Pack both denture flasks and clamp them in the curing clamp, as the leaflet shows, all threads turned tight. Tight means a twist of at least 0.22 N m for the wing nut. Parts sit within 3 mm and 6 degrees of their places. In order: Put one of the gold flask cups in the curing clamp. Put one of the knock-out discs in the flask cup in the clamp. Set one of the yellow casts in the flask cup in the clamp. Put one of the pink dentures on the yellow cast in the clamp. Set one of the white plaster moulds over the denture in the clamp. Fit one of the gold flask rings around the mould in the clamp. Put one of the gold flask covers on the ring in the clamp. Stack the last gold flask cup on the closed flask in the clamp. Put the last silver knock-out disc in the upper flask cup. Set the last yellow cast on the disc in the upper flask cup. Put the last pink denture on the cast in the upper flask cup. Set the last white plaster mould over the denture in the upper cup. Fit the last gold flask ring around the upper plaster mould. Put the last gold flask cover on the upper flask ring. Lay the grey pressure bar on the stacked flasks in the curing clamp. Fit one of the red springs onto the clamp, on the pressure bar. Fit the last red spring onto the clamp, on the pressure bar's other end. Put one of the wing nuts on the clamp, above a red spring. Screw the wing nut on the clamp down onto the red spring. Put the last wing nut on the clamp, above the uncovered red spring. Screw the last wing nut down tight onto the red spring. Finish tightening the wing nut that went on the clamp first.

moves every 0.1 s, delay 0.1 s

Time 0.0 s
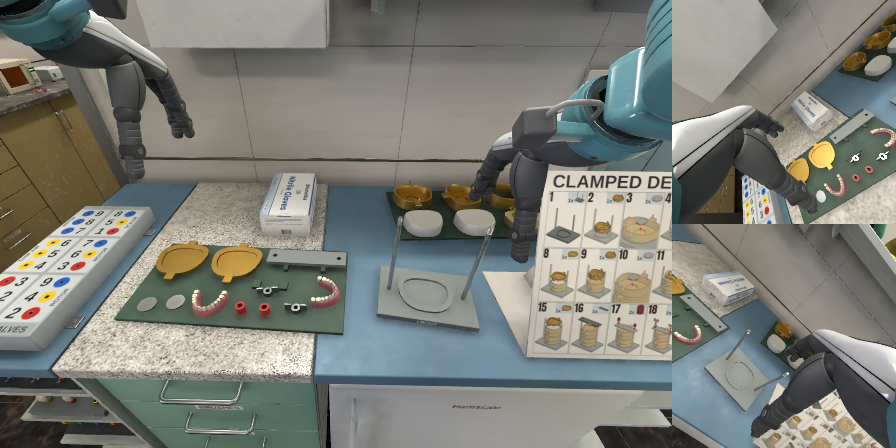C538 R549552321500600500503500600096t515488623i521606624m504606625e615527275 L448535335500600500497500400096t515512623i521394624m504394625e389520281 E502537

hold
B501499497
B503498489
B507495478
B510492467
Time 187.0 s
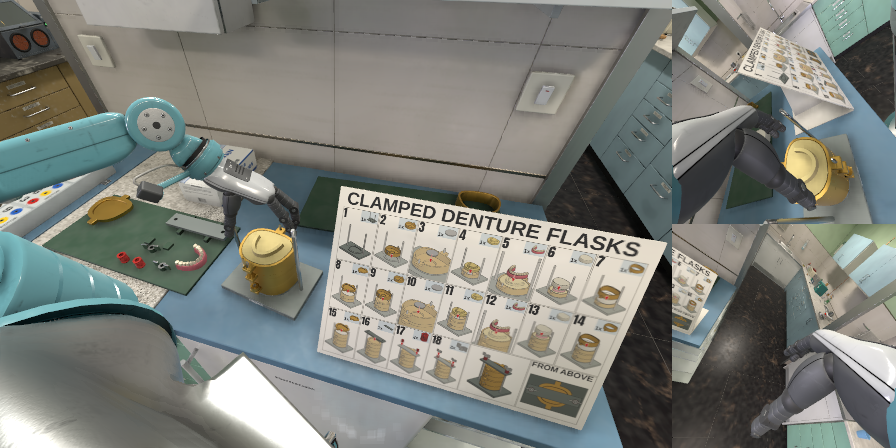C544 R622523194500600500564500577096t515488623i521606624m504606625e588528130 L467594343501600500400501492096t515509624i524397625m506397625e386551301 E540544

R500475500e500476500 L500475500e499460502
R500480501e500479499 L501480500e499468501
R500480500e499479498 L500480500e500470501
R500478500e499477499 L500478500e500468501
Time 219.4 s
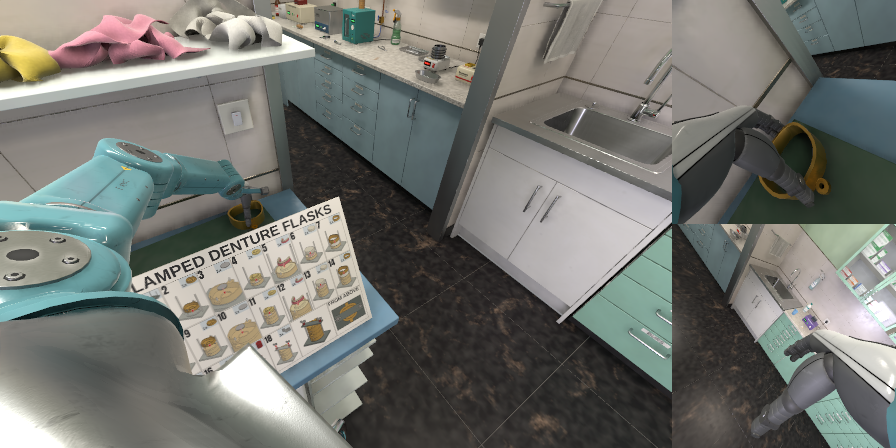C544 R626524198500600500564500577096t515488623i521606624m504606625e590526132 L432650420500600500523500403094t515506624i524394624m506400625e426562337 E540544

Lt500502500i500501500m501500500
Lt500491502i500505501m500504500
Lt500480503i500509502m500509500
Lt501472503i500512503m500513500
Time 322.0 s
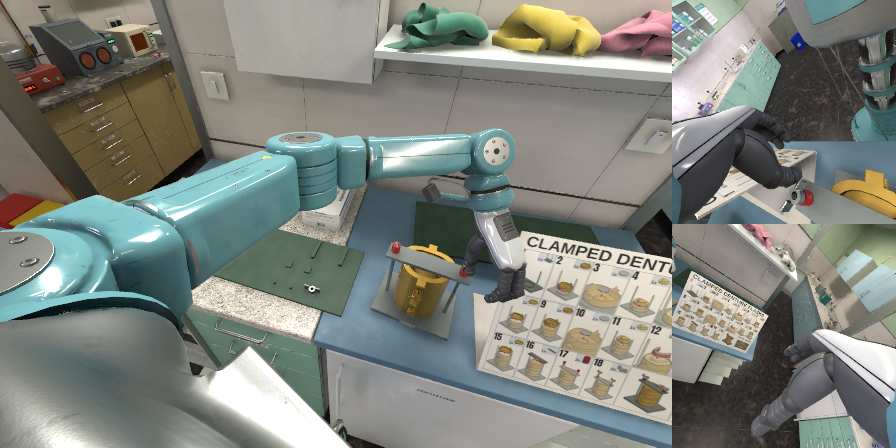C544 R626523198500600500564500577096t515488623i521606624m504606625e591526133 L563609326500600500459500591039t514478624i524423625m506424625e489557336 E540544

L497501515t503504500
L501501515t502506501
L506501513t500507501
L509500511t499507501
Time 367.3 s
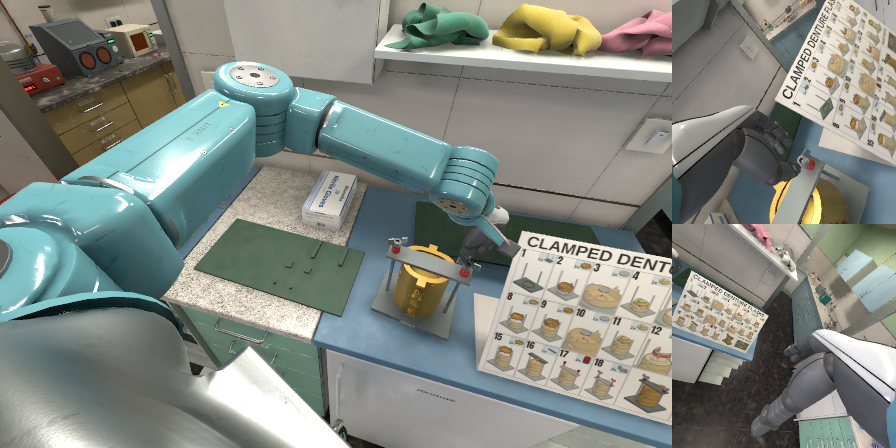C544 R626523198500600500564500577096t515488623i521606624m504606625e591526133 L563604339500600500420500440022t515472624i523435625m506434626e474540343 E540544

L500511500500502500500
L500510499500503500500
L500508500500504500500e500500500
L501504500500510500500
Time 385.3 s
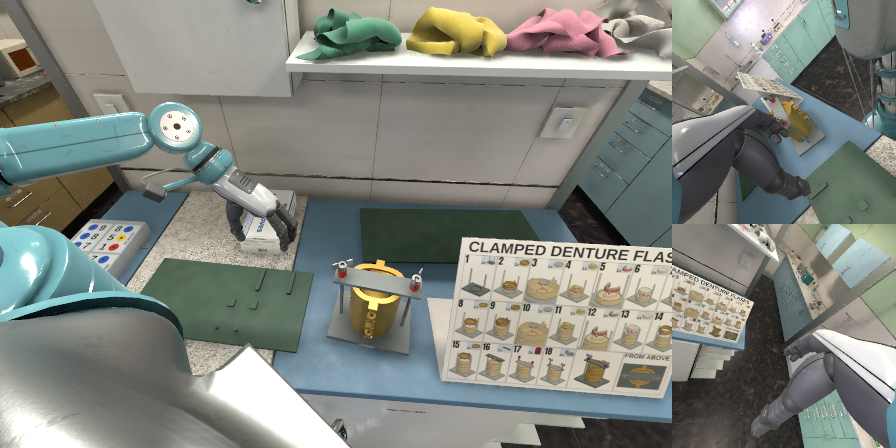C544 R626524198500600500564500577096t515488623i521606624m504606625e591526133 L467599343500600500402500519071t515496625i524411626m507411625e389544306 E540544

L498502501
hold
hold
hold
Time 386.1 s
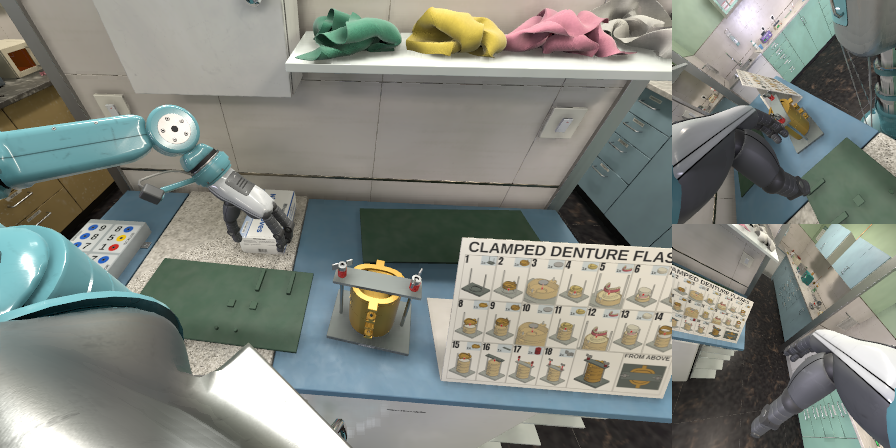C544 R626524198500600500564500577096t515488623i521606624m504606625e591526133 L465600343500600500402500518071t515496625i524411626m507411625e388544305 E540544

hold
hold
hold
hold
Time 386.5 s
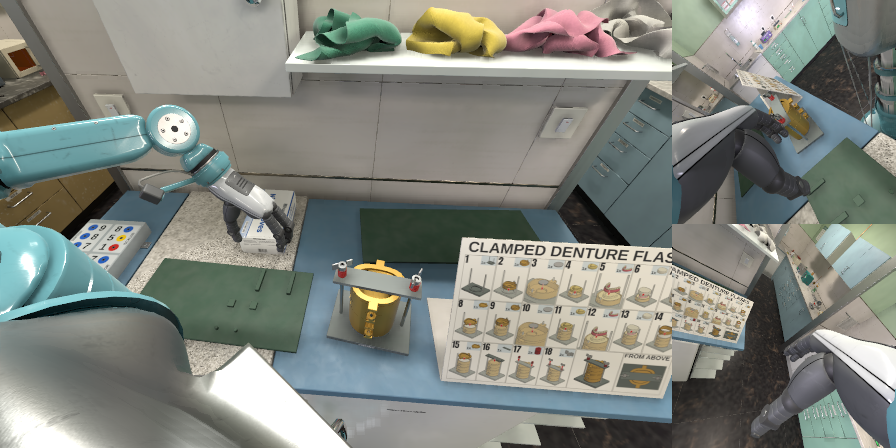C544 R626524198500600500564500577096t515488623i521606624m504606625e591526133 L465600343500600500402500518071t515496625i524411626m507411625e388544305 E540544

done
